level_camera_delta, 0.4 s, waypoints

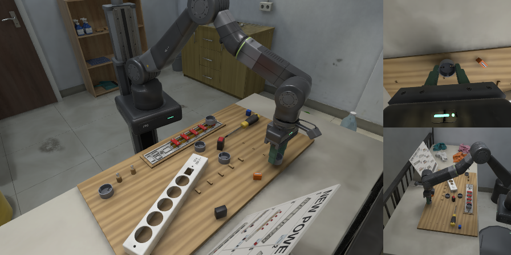R 259 503 536, 0 100 0, -76 0 -65, 40. Base. Camera 556, -2 58 82, 100 3 0

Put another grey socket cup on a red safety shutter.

R449451544500450500490 B500500500
